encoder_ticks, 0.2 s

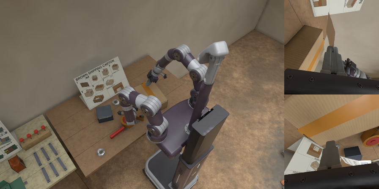R joints -2 18 38 94 56 26 -110, 475 -90 192, 22 37 -90, -88 47 -2, 0. L joints 15 19 68 102 -53 -81 -96, 429 104 198, 75 -62 -24, 19 -14 97, 0. Torso joints 775. Base. Camera -380 654 1494, 48 -39 -78, -63 -77 -1
2022,2253,2476,3120,2681,2347,797,0,2215,2260,2816,3209,1446,1125,955,0,775,0,0,2048

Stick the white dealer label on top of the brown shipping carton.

2023,2252,2476,3120,2682,2351,796,0,2021,2229,2834,3243,1649,1100,963,0,775,0,0,2048
